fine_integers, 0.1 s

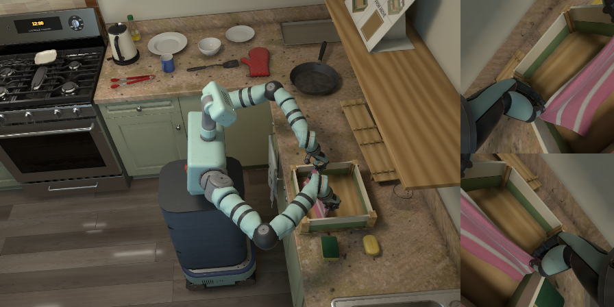R 519 -297 1023, -20 1 -98, 98 -1 -20, 0, tips 13 37 102, 18 46 104, 4 46 104. L 522 -93 1024, -20 1 -98, -98 1 20, 0, tips 14 -39 102, 20 -46 105, 4 -45 103. Base. Camera 154 -1159 2421, -1 65 -76, 100 -6 -7
51920,-29684,102276,-21190,-20991,2083,0,1301,3740,10181,1804,4637,10438,405,4577,10368,52186,-9321,102369,21072,-21302,-2164,0,1372,-3870,10166,2013,-4649,10476,372,-4483,10347,0,0,0

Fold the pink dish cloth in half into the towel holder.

53474,-29598,100782,-21330,-20968,2111,0,1532,5262,9453,1627,3404,9824,415,4118,10152,53741,-9234,100901,20982,-21395,-2197,0,1576,-5453,9366,1702,-3323,9872,393,-4020,10126,-5,2,0
